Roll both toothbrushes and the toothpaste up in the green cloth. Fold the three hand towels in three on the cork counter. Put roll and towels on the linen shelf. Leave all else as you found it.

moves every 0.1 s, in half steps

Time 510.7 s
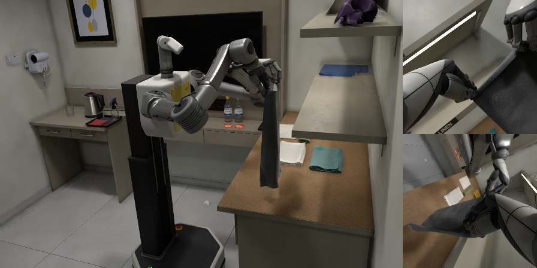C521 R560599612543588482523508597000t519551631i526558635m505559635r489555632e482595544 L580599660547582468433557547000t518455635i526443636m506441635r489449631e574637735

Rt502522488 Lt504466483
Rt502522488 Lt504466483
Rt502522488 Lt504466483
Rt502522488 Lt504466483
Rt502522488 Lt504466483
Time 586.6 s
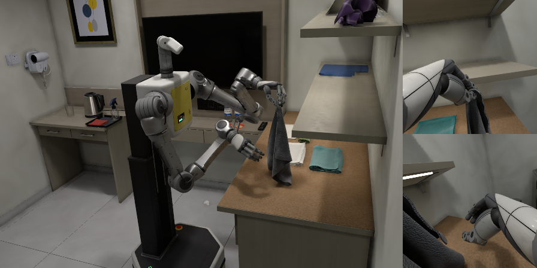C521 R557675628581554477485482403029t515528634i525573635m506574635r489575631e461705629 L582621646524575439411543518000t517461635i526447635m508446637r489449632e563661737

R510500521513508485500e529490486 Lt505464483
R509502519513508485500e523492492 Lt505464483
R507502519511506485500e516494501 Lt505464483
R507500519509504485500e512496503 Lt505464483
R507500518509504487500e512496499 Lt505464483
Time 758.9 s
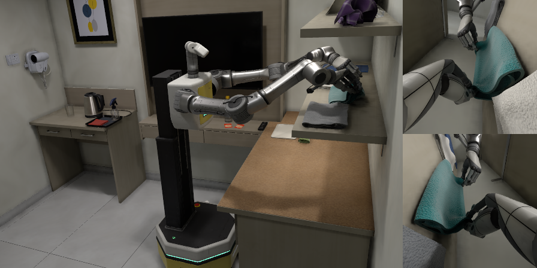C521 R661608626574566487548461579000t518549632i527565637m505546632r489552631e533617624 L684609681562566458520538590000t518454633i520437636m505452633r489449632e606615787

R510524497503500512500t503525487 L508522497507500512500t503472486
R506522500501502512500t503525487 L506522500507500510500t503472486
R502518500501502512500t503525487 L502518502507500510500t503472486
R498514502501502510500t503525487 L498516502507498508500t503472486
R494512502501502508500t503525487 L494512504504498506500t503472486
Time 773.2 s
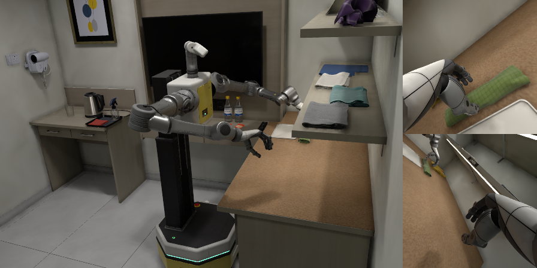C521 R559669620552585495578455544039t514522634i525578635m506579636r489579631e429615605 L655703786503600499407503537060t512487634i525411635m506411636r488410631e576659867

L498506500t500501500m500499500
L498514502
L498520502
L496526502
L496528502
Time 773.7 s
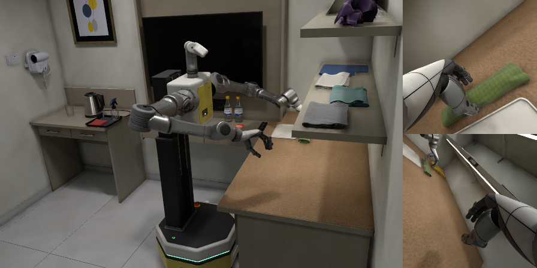C521 R559669620552585495578455544039t514522634i525578635m506579636r489579631e429615605 L655708786503600499407503537061t512488634i525411635m506410636r488410631e575661866

L498528502
L498528500
L498526500
L496524502
L498516502
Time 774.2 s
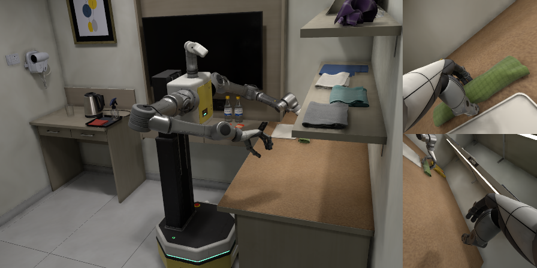C521 R559669620552585495578455544039t514522634i525578635m506579636r489579631e429615605 L655714786503600499407503537061t512488634i525411635m506410636r488410631e573665865

L498510502
hold
hold
hold
Lt501497500i500504500m500504500r500504500
Lt501493500i500507500m500507500r500507500
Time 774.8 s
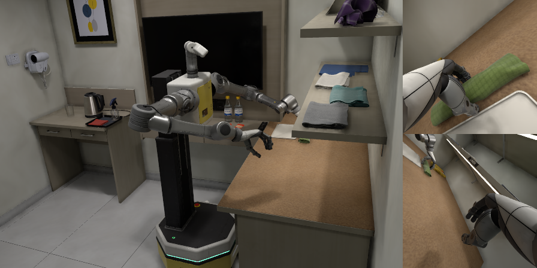C521 R559669620552585495578455544039t514522634i525578635m506579636r489579631e429615605 L655716786503600499407503537061t512488634i525411635m506410636r488410631e573666865

Lt502491500i500510500m500510500r500510500
Lt502490500i500510500m500511500r500510500
Lt502489500i500510500m500511500r500510500
Lt502490500i500511500m500511500r500510500
Lt500500499i500506500m500507499r500506500
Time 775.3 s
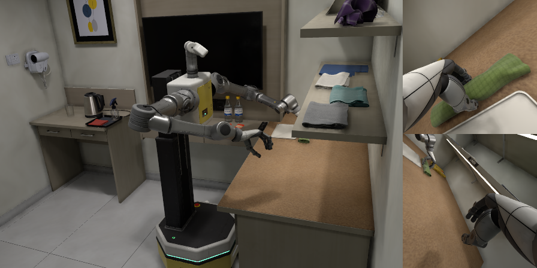C521 R559669620552585495578455544039t514522634i525578635m506579636r489579631e429615605 L655716786503600499407503537038t514479635i525425636m507425637r488425632e573666865

L498500500t501496499i499504499m500504498r500507499
Lt501488498i499506498m500505498r500508499
Lt502483498i499507498m500505498
Lt502481497i499508498r500503499
L498500502t502482497r500504499
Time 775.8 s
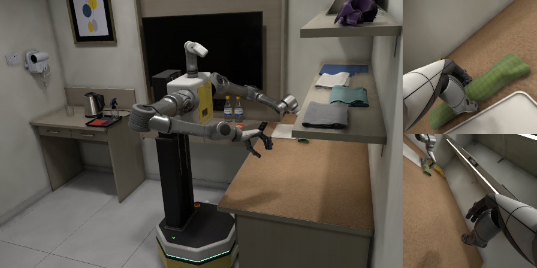C521 R559669620552585495578455544039t514522634i525578635m506579636r489579631e429615605 L655716786503600499407503537038t513481635i525428636m507428636r488429632e573666865

Lt502482497
Lt502482497
Lt502482497
Lt502482497
L498500502t502482497
Lt502482497
L496500502t502482497
Lt502482497
Lt502482497
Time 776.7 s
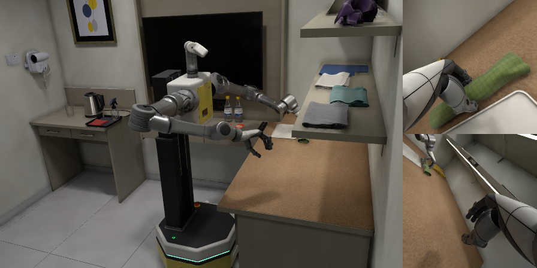C521 R559669620552585495578455544039t514522634i525578635m506579636r489579631e429615605 L654716786503600499407503537037t513481635i525427636m507427636r488428632e573666865

Lt502482497
Lt502482497
Lt502482497
Lt502482497
Lt502482497
Lt502482497
Lt502482497
Lt502482497
Lt502482497
Lt502482497
Lt502482497
Lt502482497
Lt502482497
Lt502482497
Lt502482497
Lt502482497
Lt502482497
Lt502482497
L498498500t502482497
L498494500t502482497
L498488502t502482497
L498478502t502482497
L498470500t502482497
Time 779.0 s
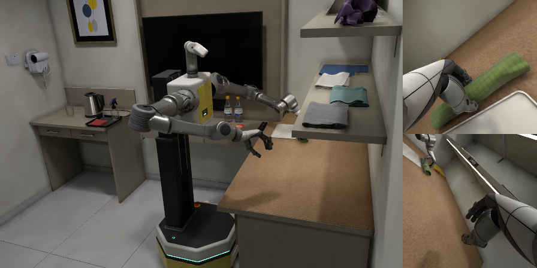C521 R559669620552585495578455544039t514522634i525578635m506579636r489579631e429615605 L654715786503600499407503537038t513481635i525427636m507427636r488429632e573665866

L500464500t502482497
L500462500t502482497
L498460500t502482497
L498460502t502482497
L498460502t502482497
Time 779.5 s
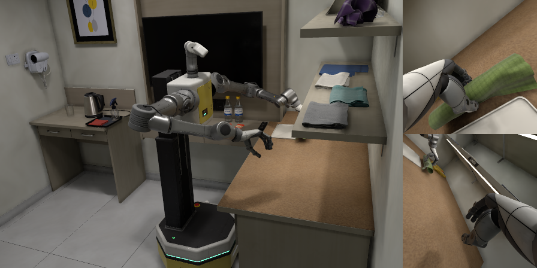C521 R559669620552585495578455544039t514522634i525578635m506579636r489579631e429615605 L654706786503600499407503537038t513481635i525427636m507427636r488429632e575660867

L498464500t502482497
L498470500t502482497
L498476500t502482497
L500480502t502482497
Lt502482497
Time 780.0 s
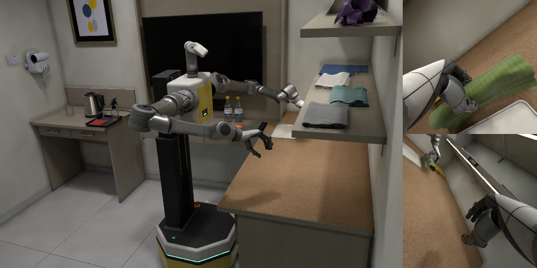C521 R559669620552585495578455544039t514522634i525578635m506579636r489579631e429615605 L654699786503600499407503537038t513481635i525427636m507427636r488429632e576657867

L498494502t502482497
Lt502482497
Lt502482497
L498498500t502482497
Lt502482497
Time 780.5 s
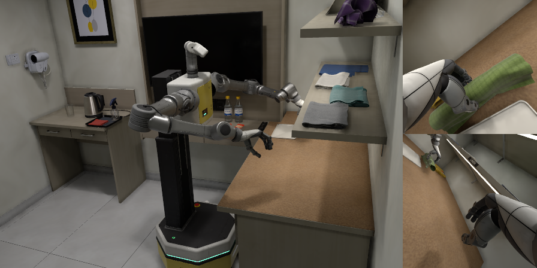C521 R559669620552585495578455544039t514522634i525578635m506579636r489579631e429615605 L654698786503600499407503537038t513481635i525427636m507427636r488429632e576656867

Lt502482497
Lt502482497
Lt502482497
Lt502482497
Lt502482497
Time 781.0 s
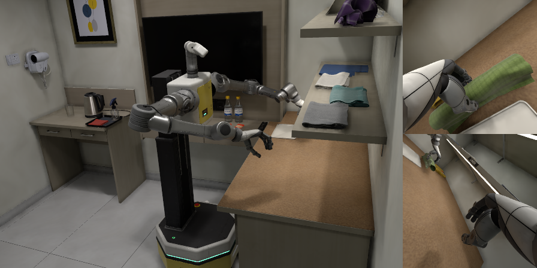C521 R559669620552585495578455544039t514522634i525578635m506579636r489579631e429615605 L654698786503600499407503537038t513481635i525427636m507427636r488429632e576656867

Lt502482497
Lt502482497
Lt502482497
Lt502482497
Lt502482497
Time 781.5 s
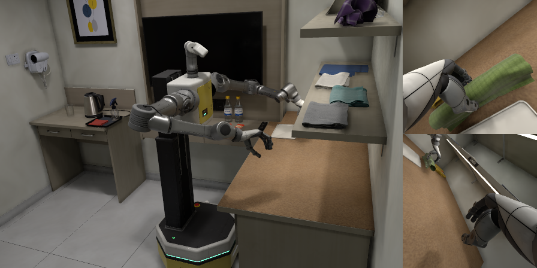C521 R559669620552585495578455544039t514522634i525578635m506579636r489579631e429615605 L654698786503600499407503537038t513481635i525427636m507427636r488429632e576656867

Lt502482497
Lt502482497
Lt502482497
Lt502482497
Lt502482497
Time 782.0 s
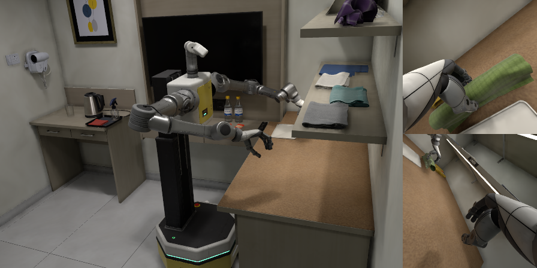C521 R559669620552585495578455544039t514522634i525578635m506579636r489579631e429615605 L654698786503600499407503537038t513481635i525427636m507427636r488429632e576656867

Lt502482497
Lt502482497
Lt502482497
Lt502482497
Lt502482497
Lt502482497
Lt502482497
Lt502482497
Lt502482497
Lt502482497
Lt502482497
Lt502482497
Lt502482497
Lt502482497
Lt502482497
Lt502482497
Lt502482497
Lt502482497
Lt502482497
Lt502482497
Lt502482497
Lt502482497
Lt502482497
Lt502482497
Lt502482497
Lt502482497
Lt502482497
Lt502482497
Lt502482497
Lt502482497
Lt502482497
Lt502482497
Lt502482497
Lt502482497
Lt502482497
Lt502482497
Lt502482497
Lt502482497
Lt502482497
Lt502482497
Lt502482497
Lt502482497
Lt502482497
Lt502482497
Lt502482497
Lt502482497
Lt502482497
Lt502482497
Lt502482497
Lt502482497
Lt502482497
Lt502482497
Lt502482497
Lt502482497
Lt502482497
Lt502482497
Lt502482497
Lt502482497
Lt502482497
Lt502482497
Lt502482497
Lt502482497
Lt502482497
Lt502482497
Lt502482497
Lt502482497
Lt502482497
Lt502482497
Lt502482497
Lt502482497
Lt502482497
Lt502482497
Lt502482497
Lt502482497
Lt502482497
Lt502482497
Lt502482497
Lt502482497
Lt502482497
Lt502482497
Lt502482497
Lt502482497
Lt502482497
Lt502482497
Lt502482497
Lt502482497
Lt502482497
Lt502482497
Lt502482497
Lt502482497
Lt502482497
Lt502482497
Lt502482497
Lt502482497
Lt502482497
Lt502482497
Lt502482497
Lt502482497
Lt502482497
Lt502482497
Lt502482497
Lt502482497
Lt502482497
Lt502482497
Lt502482497
Lt502482497
Lt502482497
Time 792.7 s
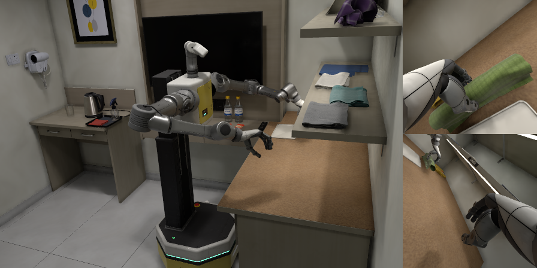C521 R559669620552585495578455544039t514522634i525578635m506579636r489579631e429615605 L654698786503600499407503537038t513481635i525427636m507427636r488429632e576656867

Lt502482497
Lt502482497
Lt502482497
Lt502482497
Lt502482497
Lt502482497
Lt502482497
Lt502482497
Lt502482497
Lt502482497
Lt502482497
Lt502482497
Lt502482497
Lt502482497
Lt502482497
Lt502482497
Lt502482497
Lt502482497
Lt502482497
Lt502482497
Lt502482497
Lt502482497
Lt502482497
Lt502482497
Lt502482497
Lt502482497
Lt502482497
Lt502482497
Lt502482497
Lt502482497
Lt502482497
Lt502482497
Lt502482497
Lt502482497
Lt502482497
Lt502482497
Lt502482497
Lt502482497
Lt502482497
Lt502482497
Lt502482497
Lt502482497
Lt502482497
Lt502482497
L494494496500500498500t502482497
L489490491500502496500t502482497
L480484479498502494500t502482497e504498498
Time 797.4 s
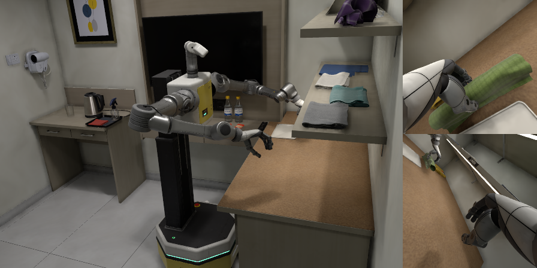C521 R559669620552585495578455544039t514522634i525578635m506579636r489579631e429615605 L653697785505600499408505538038t513481635i525427636m507427636r488429632e576657867

L476478470498504494500t502482497
L469474462497506492500t502482497
L463470457495506490500t502482497
L458468451495506490500t502482497
L458464447495506490500t502482497
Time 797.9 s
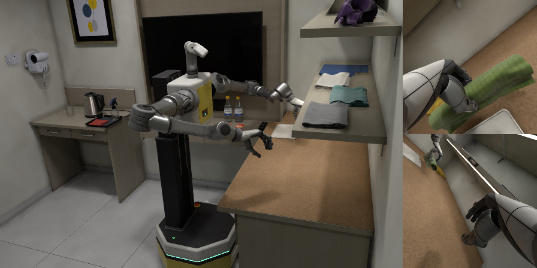C521 R559669620552585495578455544039t514522634i525578635m506579636r489579631e429615605 L645690774512599495410513542038t513481635i525427636m507427636r488429632e576658866

L458464445495508490500t502482497
L458466447495508492500t502482497
L462468449495508492500t502482497
L464470451495506492500t502482497
L466474452496506494500t502482497
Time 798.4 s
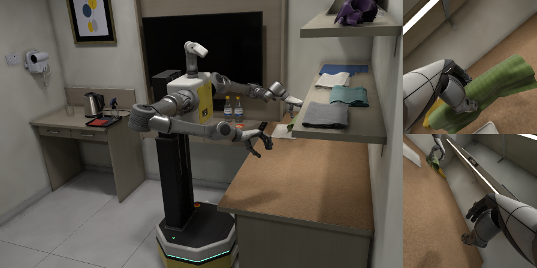C521 R559669620552585495578455544039t514522634i525578635m506579636r489579631e429615605 L636682760519598491414522546038t513481635i525427636m507427636r488429632e580662860

L466474450496506494500t502482497
L466474448496506494500t502482497
L464474449496508494500t502482497
L464476447498508496500t502482497
L464474447498508496500t502482497e526504452
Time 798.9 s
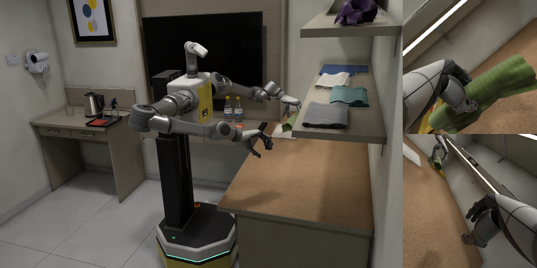C521 R559669620552585495578455544039t514522634i525578635m506579636r489579631e429615605 L627676746523596487418527551038t513481635i525427636m507427636r488429632e585665850

L464474445496506496500t502482497e526504450
L464474445496508496500t502482497
L466474444496508494500t502482497
L466474446498506494500t502482497
L466474446496506496500t502482497
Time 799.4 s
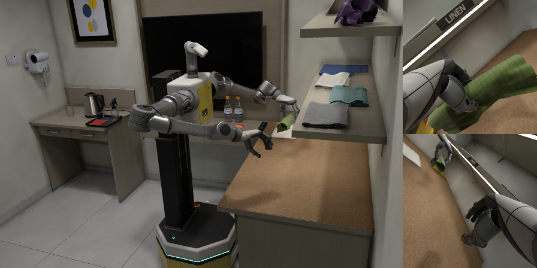C521 R559669620552585495578455544039t514522634i525578635m506579636r489579631e429615605 L619670731527595482423532555038t513481635i525427636m507427636r488429632e592667836

L468472446496506496500t502482497
L468470448496504496500t502482497
L468468452498504496500t502482497
L470468454498502496500t502482497
L473466456496502496500t502482497e518486441
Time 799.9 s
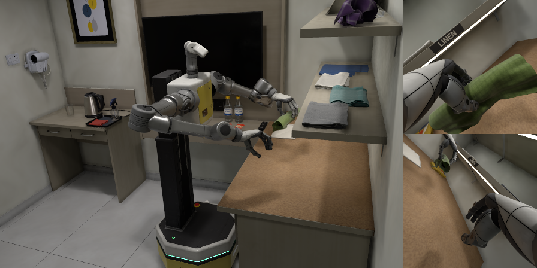C521 R559669620552585495578455544039t514522634i525578635m506579636r489579631e429615605 L611663717529593479425536556038t513481635i525427636m507427636r488429632e597666820

L475464458496502496500t502482497e516482443
L475462458496500494500t502482497e516480441
L473460458t502482497
L473456458498500496500t502482497
L475454460498500496500t502482497
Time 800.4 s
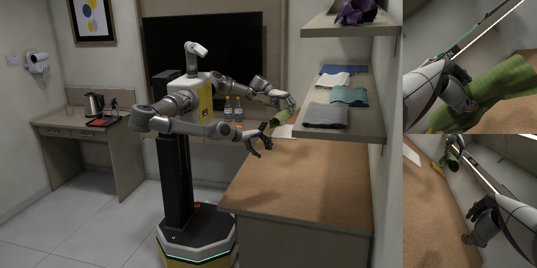C521 R559669620552585495578455544039t514522634i525578635m506579636r489579631e429615605 L605653706533592476427540555038t513481635i525427636m507427636r488429632e601661804

L477452462496500494500t502482497
L477450464t502482497
L477450464496502496500t502482497
L479450465496500496500t502482497
L482452471498500496500t502482497
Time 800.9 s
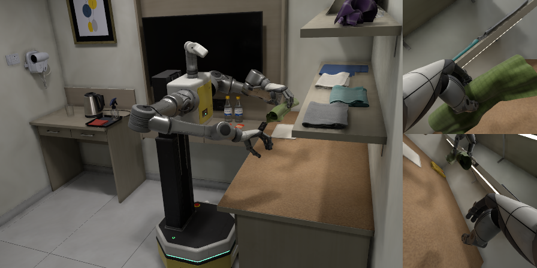C521 R559669620552585495578455544039t514522634i525578635m506579636r489579631e429615605 L600640695536590474428544554038t513481635i525427636m507427636r488429632e602653789

L487466483t502482497
Lt502482497
Lt502482497
L500498506498500498500t502482497
Lt502482497
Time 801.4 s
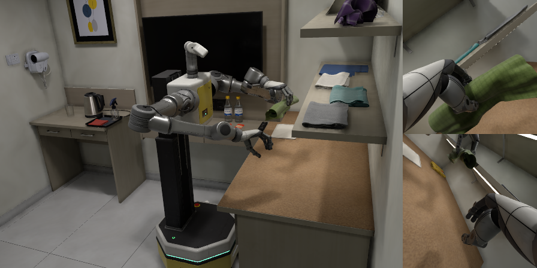C521 R559669620552585495578455544039t514522634i525578635m506579636r489579631e429615605 L599638694537589473429546554038t513481635i525427636m507427636r488429632e602650785

Lt502482497
Lt502482497
Lt502482497
Lt502482497
L498494500t502482497
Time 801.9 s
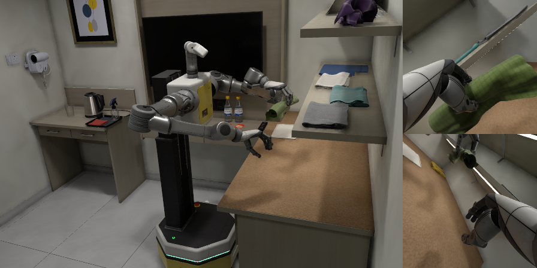C521 R559669620552585495578455544039t514522634i525578635m506579636r489579631e429615605 L599638694537589473429546554038t513481635i525427636m507427636r488429632e602651785

L493476492t502482497
L489458483498500498500t502482497e502464470
L488446479t502482497
L490442479498498498500t502482497
L495440480498498498500t502482497
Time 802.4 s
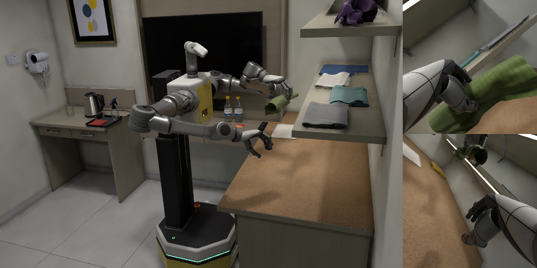C521 R559669620552585495578455544039t514522634i525578635m506579636r489579631e429615605 L597627688538588472429547553038t513481635i525427636m507427636r488429632e603643778

L501438482498496496500t502482497e504434480
L503436482498496496500t502482497e510410497
L507436481498496496500t502482497e510398503
L509440483498494498500t502482497e502404504
L513444485498494498500t502482497e498418502
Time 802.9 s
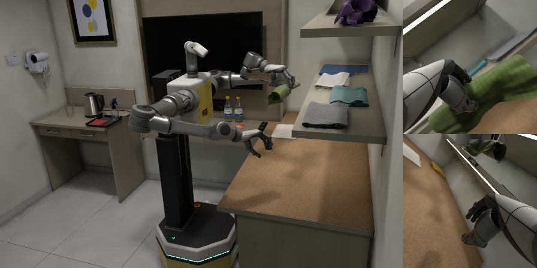C521 R559669620552585495578455544039t514522634i525578635m506579636r489579631e429615605 L599611683541587473428549549038t513481635i525427636m507427636r488429632e604621776

L515452487498494498500t502482497e493444492
L519458491498492500500t502482497e493464488
L523466490500492500500t502482497
L529472490500490500500t502482497
L537476487500490498500t502482497
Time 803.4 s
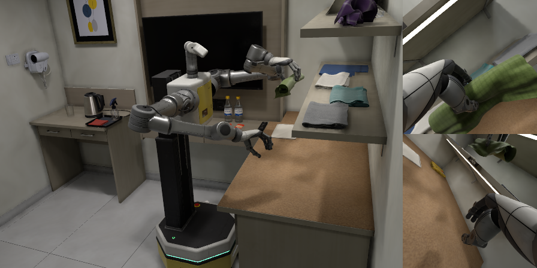C521 R559669620552585495578455544039t514522634i525578635m506579636r489579631e429615605 L606603679543587477424549543038t513481635i525427636m507427636r488429632e602611773

L541478485498488498500t502482497
L543482485498488498500t502482497
L543488485500490500500t502482497
L543494485500492500500t502482497
L541496487t502482497
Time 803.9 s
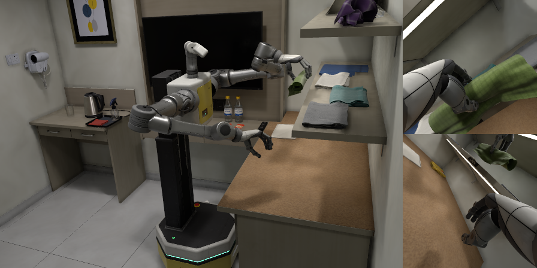C521 R559669620552585495578455544039t514522634i525578635m506579636r489579631e429615605 L618600674545587481421549536038t513481635i525427636m507427636r488429632e601608770

L541498487500496500500t502482497e498498494
L539500487500496502500t502482497e495494490
L539502485500496502500t502482497e495496488
L539502487500496502500t502482497
L537500487t502482497
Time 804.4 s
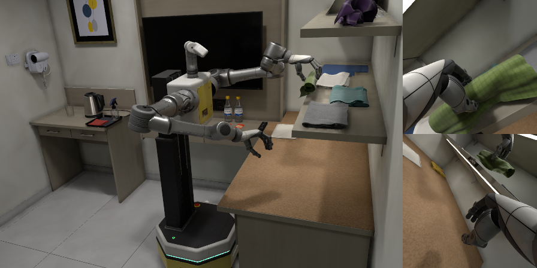C521 R559669620552585495578455544039t514522634i525578635m506579636r489579631e429615605 L628601670544588483418547534038t513481635i525427636m507427636r488429632e600607767

L535502489500498500500t502482497
L535504489t502482497
L535504489t502482497
L535508489498500500500t502482497
L535512489t502482497e497518484
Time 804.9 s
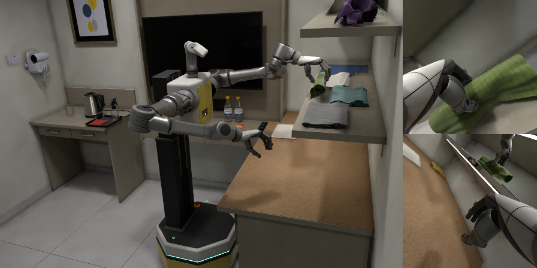C521 R559669620552585495578455544039t514522634i525578635m506579636r489579631e429615605 L638603666543589483418546534037t513481635i525427636m507427636r488429632e599607765

L535514489t502482497
L533514489t502482497
L529514492t502482497
L523512492t502482497
L518508497t502482497
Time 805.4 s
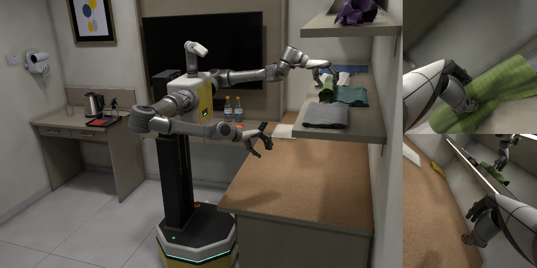C521 R559669620552585495578455544039t514522634i525578635m506579636r489579631e429615605 L646607663543589483418546534037t513481635i525427636m507427636r488429632e598611762

L510504499t502482497
L504500502t502482497
Lt502482497
Lt502482497
Lt502482497
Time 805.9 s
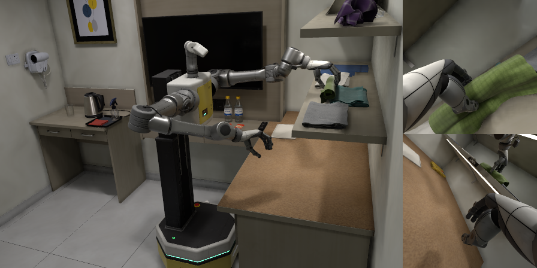C521 R559669620552585495578455544039t514522634i525578635m506579636r489579631e429615605 L647607662543588483418547533037t513481635i525427636m507427636r488429632e598611762

Lt502482497
Lt502482497
L498498506t502482497
Lt502482497
L498496506t502482497
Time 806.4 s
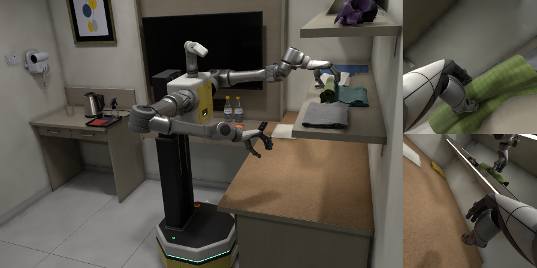C521 R559669620552585495578455544039t514522634i525578635m506579636r489579631e429615605 L647607663544588483418547533037t513481635i525427636m507427636r488429632e598611762

Lt502482497
Lt502482497
Lt502482497
Lt502482497
Lt502482497
Lt502482497
Lt502482497
Lt502482497
Lt502482497
Lt502482497
Lt502482497
Lt502482497
Lt502482497
Lt502482497
Lt502482497
Lt502482497
Lt502482497
Lt502482497
Lt502482497
Lt502482497
Lt502482497
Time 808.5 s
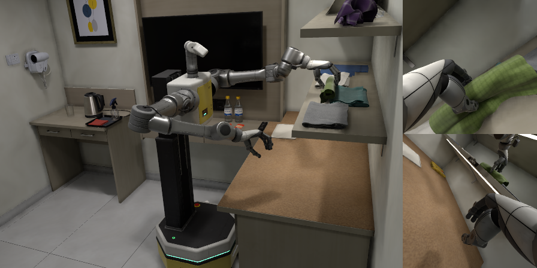C521 R559669620552585495578455544039t514522634i525578635m506579636r489579631e429615605 L647607663544588483418547533037t513481635i524427636m507428636r488429632e598611762

Lt502482497
Lt502482497
Lt502482497
Lt502482497
Lt502482497
Lt502482497
Lt502482497
Lt502482497
Lt502482497
Lt502482497
Lt502482497
Lt502482497
Lt502482497
Lt502482497
Lt502482497
Lt502482497
Lt502482497
Lt502482497
Lt502482497
Lt502482497
Lt502482497
Lt502482497
Lt502482497
Lt502482497
Lt502482497
Lt502482497
Lt502482497
Lt502482497
Lt502482497
Lt502482497
Lt502482497
Lt502482497
Lt502482497
Lt502482497
Lt502482497
Lt502482497
Lt502482497
Lt502482497
Lt502482497
Lt502482497
Lt502482497
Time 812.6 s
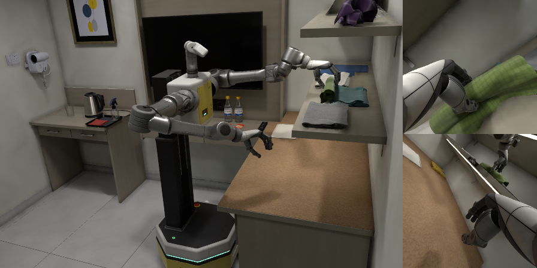C521 R559669620552585495578455544039t514522634i525578635m506579636r489579631e429615605 L647607663544588483418547533037t513481635i524428636m507428636r488429632e598611762

Lt502482497
Lt502482497
Lt502482497
Lt502482497
Lt502482497
Lt502482497
L498496504t502482497
L500492504t502482497
L500486502t502482497
L502482502t502482497
L502478500t502482497
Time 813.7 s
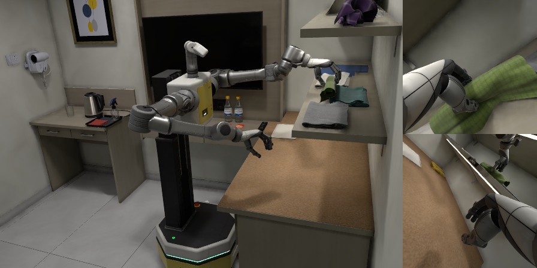C521 R559669620552585495578455544039t514522634i525578635m506579636r489579631e429615605 L648605663544588483418547533037t513481635i524428636m507428636r488429632e597610761

L504474502t502482497
L504472502t502482497
L504474502t502482497
L502478502t502482497
L500484502t502482497
